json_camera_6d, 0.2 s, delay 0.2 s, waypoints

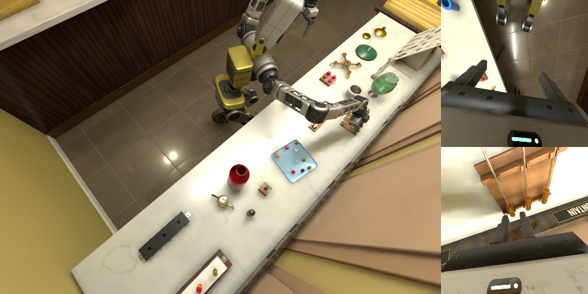R 805 -118 1196, 47 52 71, 66 -75 11, 23. L 440 -664 1133, -3 38 92, -29 -89 35, 110. Base. Camera 1905, 4 -38 -92
{"right": {"position": [0.805, -0.118, 1.196], "rotation": [-0.588, -0.416, 0.693, 0.657, -0.746, 0.110], "gripper": 0.023}, "left": {"position": [0.440, -0.664, 1.133], "rotation": [-0.955, 0.260, -0.142, -0.294, -0.888, 0.354], "gripper": 0.110}, "base": [0.000, 0.000, 0.000]}

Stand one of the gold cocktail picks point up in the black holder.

{"right": {"position": [0.798, -0.114, 1.202], "rotation": [-0.594, -0.413, 0.691, 0.653, -0.748, 0.115], "gripper": 0.023}, "left": {"position": [0.440, -0.663, 1.133], "rotation": [-0.955, 0.260, -0.143, -0.294, -0.888, 0.353], "gripper": 0.110}, "base": [0.000, 0.000, 0.000]}
